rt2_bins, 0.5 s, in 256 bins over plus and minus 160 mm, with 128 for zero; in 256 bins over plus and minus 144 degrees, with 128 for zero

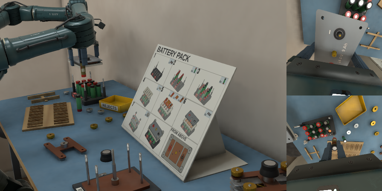R 456 43 177, 1 0 -100, -1 -100 0, 17. L 542 273 129, 0 0 -100, -100 2 0, 106. Base. Camera -33 -1374 485, 44 85 -29, 88 -48 -5

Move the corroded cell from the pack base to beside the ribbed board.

0 80 46 109 128 128 128 255 128 128 128 128 128 128 33 128 128 128
